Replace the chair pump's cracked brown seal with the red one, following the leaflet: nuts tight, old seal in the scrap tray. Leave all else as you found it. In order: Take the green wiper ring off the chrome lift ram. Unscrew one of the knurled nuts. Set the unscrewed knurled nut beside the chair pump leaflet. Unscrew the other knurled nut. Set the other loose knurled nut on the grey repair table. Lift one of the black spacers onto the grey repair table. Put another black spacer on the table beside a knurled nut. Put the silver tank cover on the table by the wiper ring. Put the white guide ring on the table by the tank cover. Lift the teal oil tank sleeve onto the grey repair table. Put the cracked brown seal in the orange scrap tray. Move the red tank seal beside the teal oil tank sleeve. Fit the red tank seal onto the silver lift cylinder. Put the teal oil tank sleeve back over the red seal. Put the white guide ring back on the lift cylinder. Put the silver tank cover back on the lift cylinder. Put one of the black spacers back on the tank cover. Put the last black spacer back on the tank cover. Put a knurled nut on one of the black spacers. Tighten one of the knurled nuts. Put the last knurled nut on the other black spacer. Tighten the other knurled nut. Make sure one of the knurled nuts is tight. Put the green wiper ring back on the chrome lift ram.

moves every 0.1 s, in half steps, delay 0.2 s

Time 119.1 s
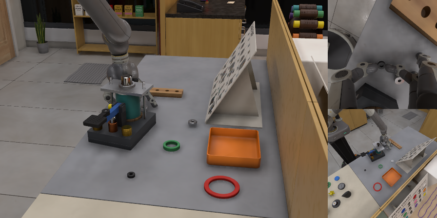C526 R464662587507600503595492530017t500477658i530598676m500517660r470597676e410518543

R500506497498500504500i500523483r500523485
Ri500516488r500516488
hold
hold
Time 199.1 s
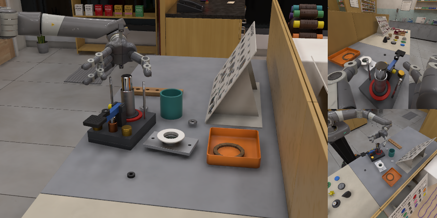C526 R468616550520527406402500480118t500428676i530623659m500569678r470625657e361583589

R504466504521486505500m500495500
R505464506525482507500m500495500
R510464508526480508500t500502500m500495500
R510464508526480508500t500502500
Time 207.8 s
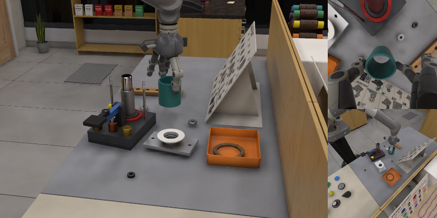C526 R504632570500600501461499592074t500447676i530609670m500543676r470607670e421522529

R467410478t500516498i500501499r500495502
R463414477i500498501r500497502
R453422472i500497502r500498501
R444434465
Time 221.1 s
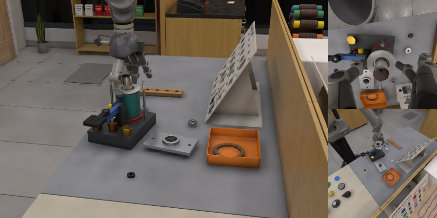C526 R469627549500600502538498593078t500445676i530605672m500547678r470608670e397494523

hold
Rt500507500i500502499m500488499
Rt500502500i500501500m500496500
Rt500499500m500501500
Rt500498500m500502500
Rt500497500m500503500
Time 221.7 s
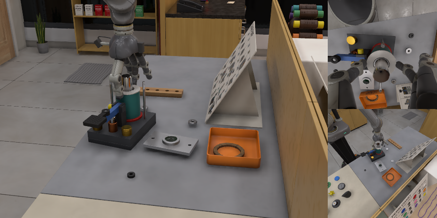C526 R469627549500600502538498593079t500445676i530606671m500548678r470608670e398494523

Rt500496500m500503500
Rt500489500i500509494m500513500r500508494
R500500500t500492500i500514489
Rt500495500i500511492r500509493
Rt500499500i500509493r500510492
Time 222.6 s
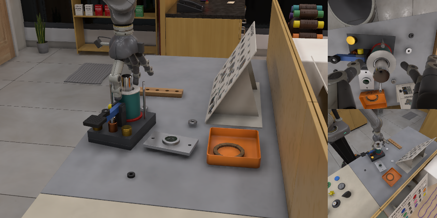C526 R469627549500600502538498593104t500435676i530621661m500562678r470622659e398494523

R500476500i500503497r500502498
R499466501i500504496
R499464499i500502498r500503497
R501478499
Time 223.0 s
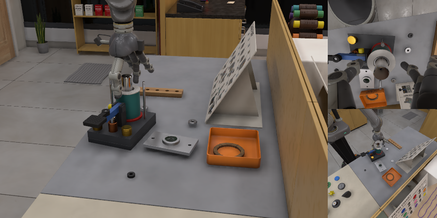C526 R469625549501600502537498593104t500435676i530623659m500562678r470623659e396493523

R500494500
hold
hold
R518500481t500496500m500504500
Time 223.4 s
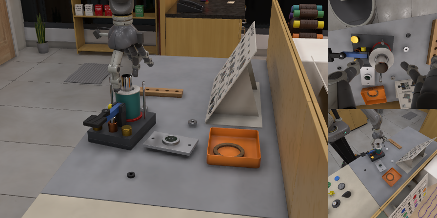C526 R469620549501600502538498593104t500435676i530625656m500562678r470623659e394491522

R536504462
R552514447
R560522438
R561530437
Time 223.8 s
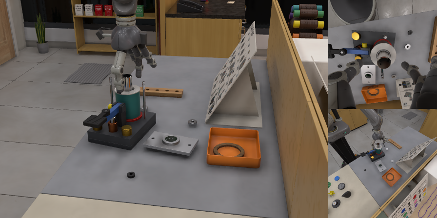C526 R473620545501600502537498593109t500433676i530625656m500565678r470623659e396493521

R560540438
R557548441
R554552443
R552552445
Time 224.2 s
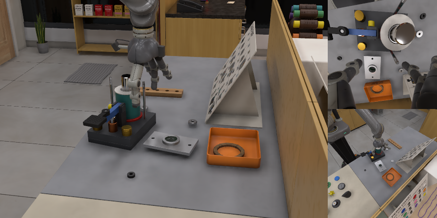C526 R485625533500600502537498593111t500432676i530625656m500566678r470623659e408500516

R551550449
R542546457
R533542465
R522534477
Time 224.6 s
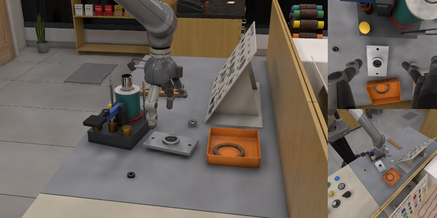C526 R499638519500600502538499593111t500432676i530625656m500566678r470623659e419511512

R515526487
R506514492
R500504497
R499500501499500499500
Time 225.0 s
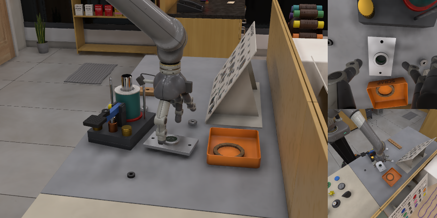C526 R504647513500600502538498593111t500432676i530625656m500566678r470623659e425519509

hold
hold
hold
R500518500
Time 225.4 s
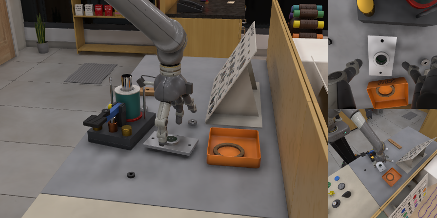C526 R504647513501600501537499593111t500432676i530625656m500566678r470623659e425519509

R500536503e512520508
R501542501e512524508
R500536500e511520503
R497528500e508516500
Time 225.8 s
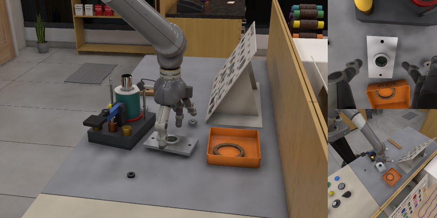C526 R504651513500600501538499593111t500432676i530625656m500566678r470623659e426521510

R500516500e506510500
R500510500
R500502500
hold
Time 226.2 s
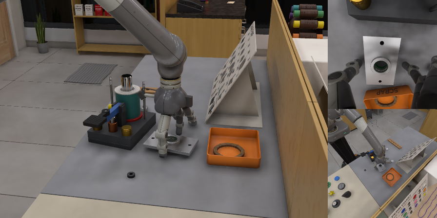C526 R504657513500600501538499593111t500432676i530625656m500566678r470623659e428525510

hold
Rt500507500m500496500r500502498
Rt500515500m500488500
Rt500513500m500488500
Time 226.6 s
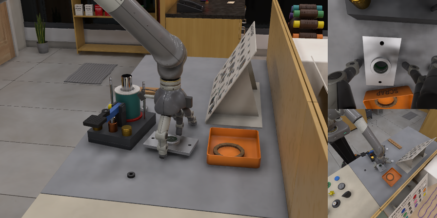C526 R505658513501600501538499593111t500432676i530625656m500566678r470623659e428525510

Rt500507500m500488500
Rt500495500i500499501m500497500
Rt500504500i500495504m500486499r500500499
Rt500519499i500493506m500466494r500497502
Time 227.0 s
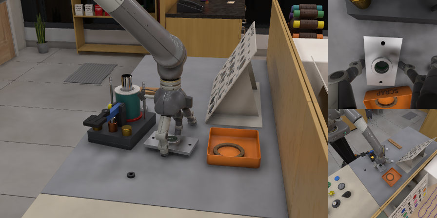C526 R504658513501600501538499593088t500443676i530625656m500554678r470622660e428525510

Rt500532496i500493506m500454488r500494505
R500498497i500492506m500457488r500495504
R499484499t500534494i500492506m500455486r500496503
R500468500i500492506r500496503
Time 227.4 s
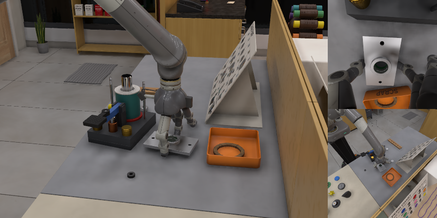C526 R505658514501600501537499593081t500443676i530618663m500548678r470614666e428525510

R496442504i500492505r500496503
R490420509t500532495i500492505
R485406516i500492505r500498501
R479402522i500492504
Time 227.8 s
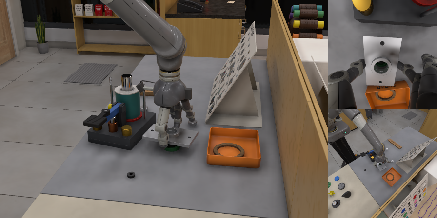C526 R504649514501600501538498593081t500444676i530607670m500548678r470610669e426521510

R479400524
R476400524r500497502
R467406532i500496502r500495503
R458416543
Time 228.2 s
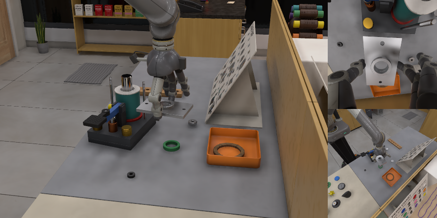C526 R500628519501600501538498593081t500444676i530599675m500548678r470608670e416507511

R446440557e446458524
R436464566
R431484570
R431494570i500499500r500498501
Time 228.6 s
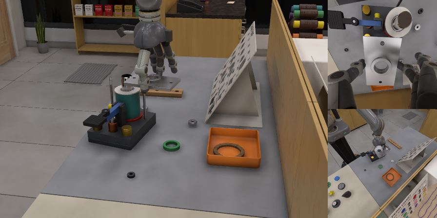C526 R489612529501600501538498593081t500444676i530595676m500548678r470603673e404496514

R439498563
R449498554
R461498540
R473496527
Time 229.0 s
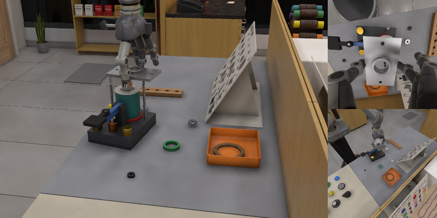C526 R475611544501600501538498593081t500444676i530594676m500548678r470602674e394490518

R485496513
R494498503501502501500
hold
hold
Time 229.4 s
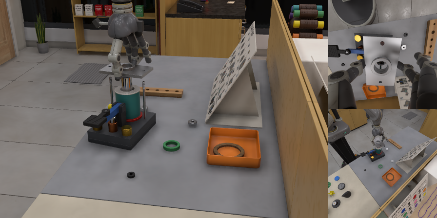C526 R470611549501600501538499593081t500444676i530594676m500548678r470601674e391488520

hold
R499512501
R499528501
R500534500
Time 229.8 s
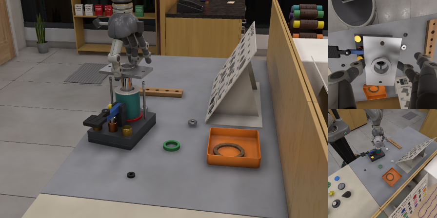C526 R470611549501600502538498592081t500444676i530594676m500548678r470601674e391489520

R500530500
R497522500
R499514499
hold
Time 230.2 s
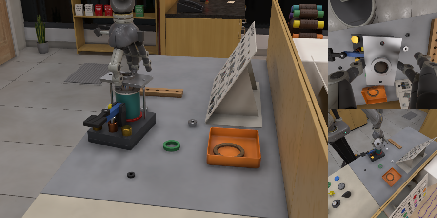C526 R469619549500600501538499592081t500444676i530594676m500548678r470601674e394491521

hold
hold
R500498500
hold
hold
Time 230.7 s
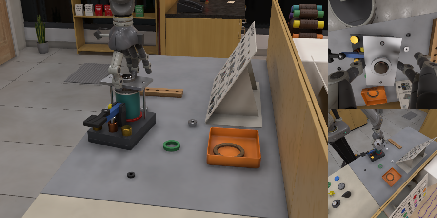C526 R470621549500600502538498592081t500444676i530594676m500548678r470601674e395492522

hold
R500498500
R500502500500498500500
R500508500
R499510499
R499510499
R500508500
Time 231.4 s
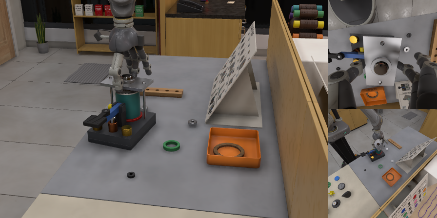C526 R470622549500600502538498593081t500444676i530594676m500548678r470601674e396492522

R500506500
R500504500
R499504499
R499504499
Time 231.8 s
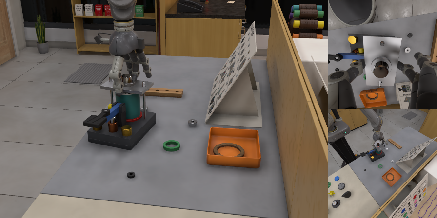C526 R470624549500600502538498593081t500444676i530594676m500548678r470601674e397493522

R500504500
R500504500
hold
hold
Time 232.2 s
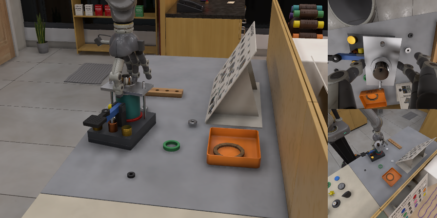C526 R470626549500600502538498593081t500444676i530594676m500548678r470601674e397494522

R499500499t500525497m500464492r500499500
Rt500508500m500487499
Rt500499500m500501500r500501500
Rt500498500m500502500
Rt500497500m500502500
Rt500496500m500503500r500499500
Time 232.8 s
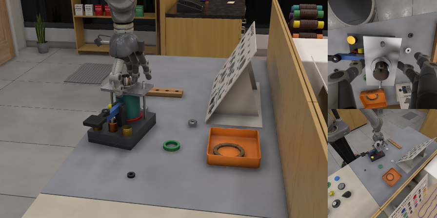C526 R470626549500600502538498593084t500443676i530594676m500550678r470601674e397494522

Rt500486500i500514493m500517500r500509494
R500500500t500488500i500520489r500511493
Rt500493500i500522486m500511500r500514491
Rt500500499i500516489m500503500r500512491
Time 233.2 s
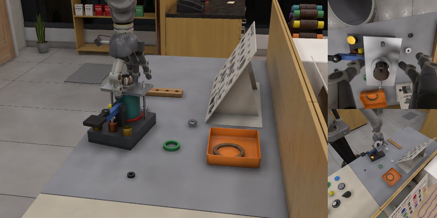C526 R469626549500600502538498593104t500434676i530602673m500561679r470606671e397494522

R500496500i500511491r500509493
R500482500i500506495m500499500r500508493
R500466500i500502498
R499454499r500503497
